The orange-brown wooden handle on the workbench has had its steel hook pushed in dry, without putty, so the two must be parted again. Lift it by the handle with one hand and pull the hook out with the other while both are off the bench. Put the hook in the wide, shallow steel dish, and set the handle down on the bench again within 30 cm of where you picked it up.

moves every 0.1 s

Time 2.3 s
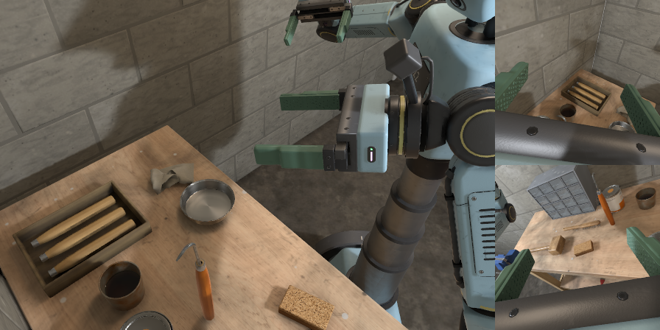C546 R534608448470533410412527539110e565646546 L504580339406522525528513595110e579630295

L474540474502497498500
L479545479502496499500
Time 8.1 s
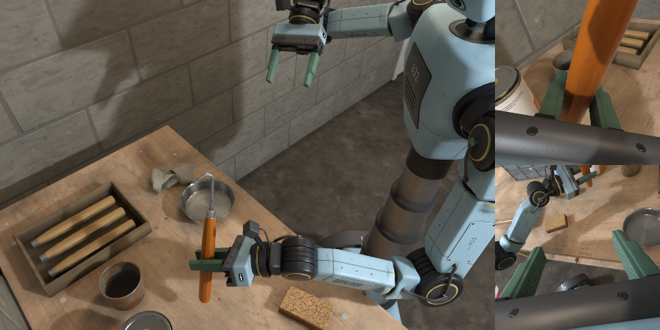C546 R520628434475563426412517544079e549641532 L470682359404524515523540589026e594691353

R486518489511499499494 L503497518484506503500
R486517490510499498500 L503498518485506503500
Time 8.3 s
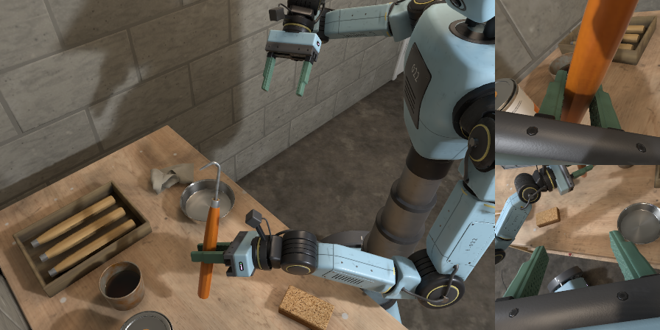C546 R516632432476569432412514545073e546639528 L471681363404523516526551582026e595691352

R486517491510499498494 L502498518485507503500
R486516491511499499500 L502498518485507504500e500500499
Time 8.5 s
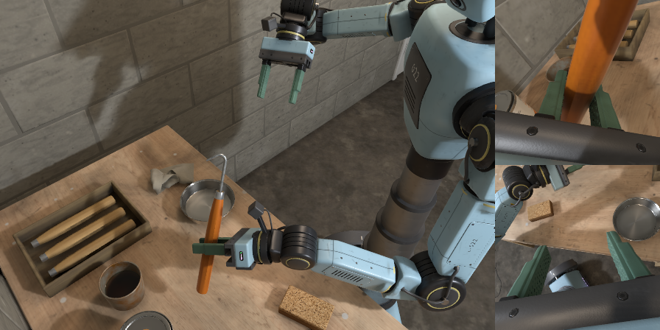C546 R513636430478575437411512545067e543638524 L471681367404523518528562574026e595690350

R486515491511499499494 L502498518485506504500e500502507
R486515493510500499500 L503498519485506503500e500502509
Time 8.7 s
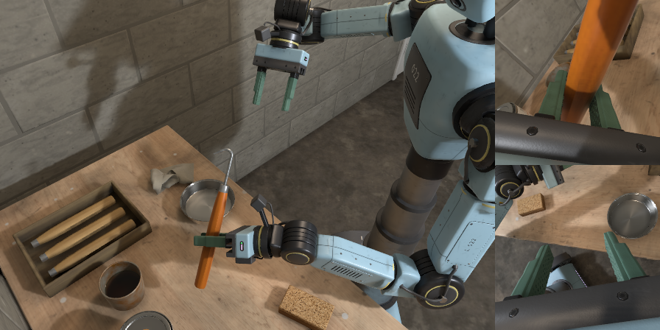C546 R510639428479580443411509545061e541636520 L472680371404522519529570565026e595691351

R486514493510500499494 L502497519484506503500e499501509
R486513493511499498500 L502498518485506504500e499501509
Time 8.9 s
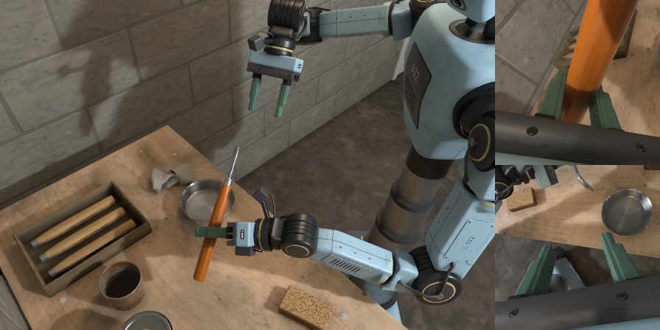C546 R507642426480584450411506546055e538634516 L472680375405522521530579554026e595691353

R487513493511499498495 L502498517485507504500e499502509
R487512494510499499500 L503498518485507503500e499502509
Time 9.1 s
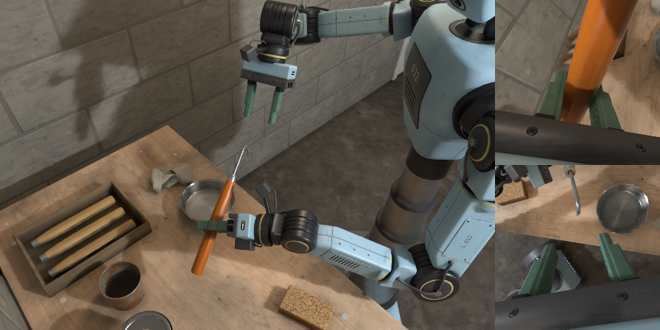C546 R504645424482588457411503545050e536632512 L472680379405522523530585543026e595691355

R488510495509499499500 L502498517487505503500e499501509
R490507497507500499500 L502498513490504502500e499500506
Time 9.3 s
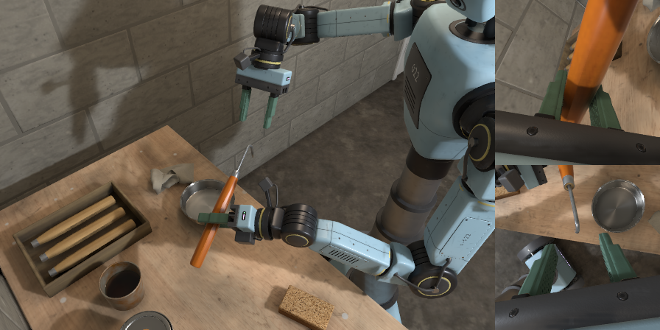C546 R501647423483591463411501545050e535630508 L473679383406523524530590533026e594692357

R494505498504500500500 L501499508494503501500
R497502499
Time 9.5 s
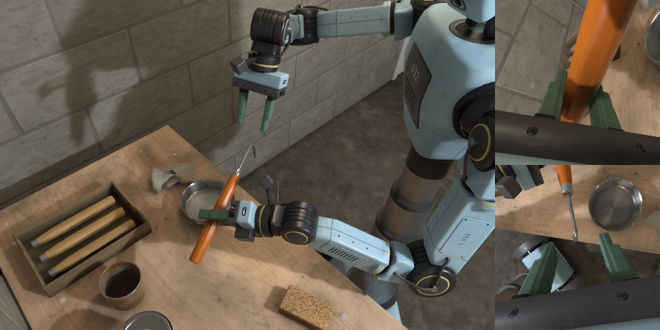C546 R500648423482592465411500545050e534629506 L473679384406523525530591529026e594692358

R499500500501500500497 L500500501499500500500
hold
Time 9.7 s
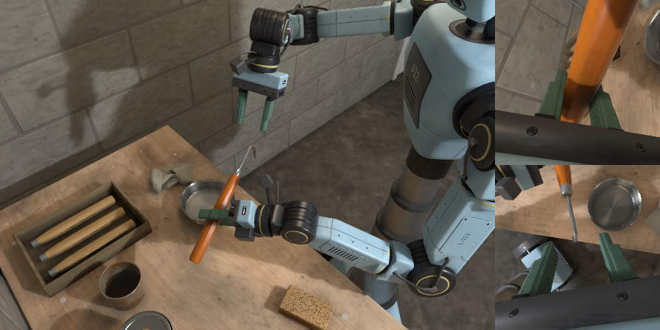C546 R500648423482592465411500545047e534629506 L473679384406523525530591529026e594692358

R501500499
hold
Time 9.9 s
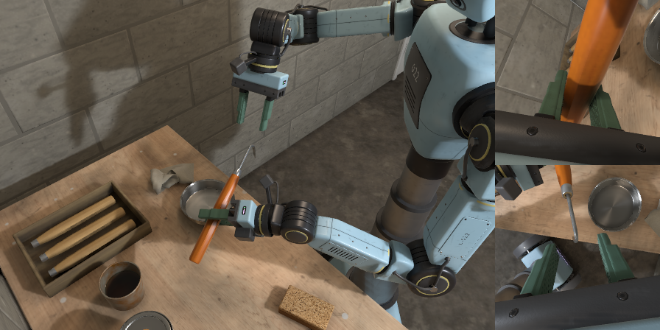C546 R500648423482592465411500545047e534629506 L473679384406523525530591529026e594692358

hold
hold
R500507499
